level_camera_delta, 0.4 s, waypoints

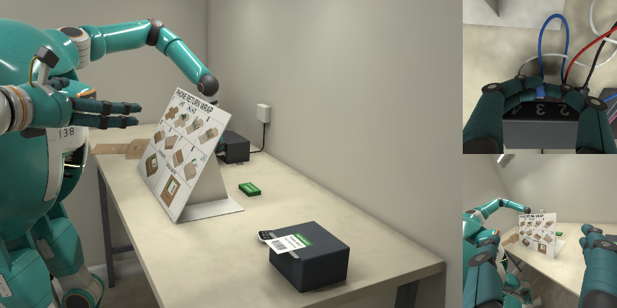R -222 136 672, 40 9 91, 87 27 -41, 126, tips 0 -75 146, 12 74 147, -12 74 147. L -55 461 1378, 8 100 6, -43 -2 90, 6, tips 0 15 130, 12 -4 131, -12 -12 130. Base. Camera 497, 0 32 95, 100 -1 0

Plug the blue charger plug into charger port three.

R501500500500500500500 L512500506500500500494t500492496i500506497m500506497 B500500500
